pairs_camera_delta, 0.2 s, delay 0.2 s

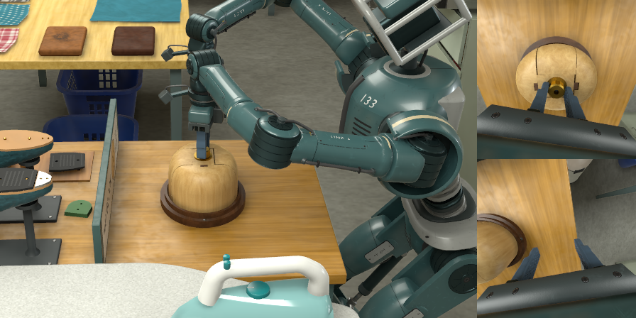R -95 -133 2005, -4 86 51, -8 -51 86, 69. L -80 -23 1809, -3 86 51, 15 -50 85, 31. Base. Camera 1039, 3 -86 -51

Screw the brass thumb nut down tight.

R: position x=+0 y=+0 z=+0 | L: position x=+0 y=+0 z=+0 rotation rx=+0.2 ry=-1.7 rz=-0.9 grip=-29 | base forward=+0 left=+0 turn_left=+0.0
